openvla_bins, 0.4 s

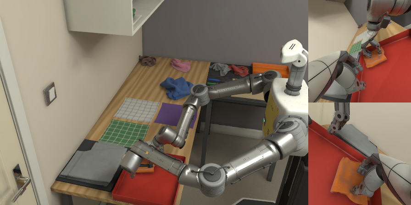R -46 323 1704, -1 85 53, -95 -17 25, 42, tips 14 22 135, 24 80 135, 7 80 135, -11 80 132. L -109 342 1532, -3 77 64, 19 63 -75, 32, tips 15 -27 134, 25 -75 136, 6 -75 136, -11 -75 131. Base. Camera 1195, 0 -85 -53

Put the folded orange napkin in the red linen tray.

127 126 131 128 148 140 102 128 128 127 128 128 128 128 128 128 128 128 128 128 128 128 128 128 128 78 128 128 128 128 128 128 128 128 128 128 128 128 128 128 128
